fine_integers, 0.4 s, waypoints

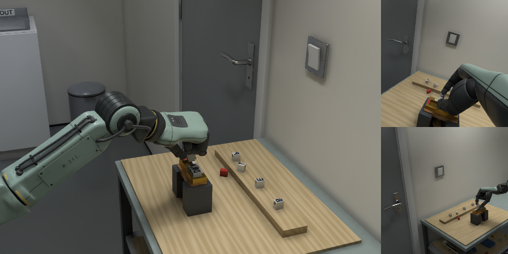R 559 118 145, 30 37 -88, 95 -13 28, 5, tips 20 39 149, 21 73 150, 8 54 76, -13 51 67. Base. Camera 151 -805 676, 37 83 -42, 91 -40 1
55924,11804,14471,-21835,-20326,-7518,548,1998,3919,14856,2100,7338,14996,850,5416,7596,-1338,5145,6735,0,0,0

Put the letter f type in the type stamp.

55755,11841,12966,-21838,-20316,-7505,0,2056,4810,14613,2256,6501,14776,847,5427,7602,-1336,5149,6727,-19,-1,0
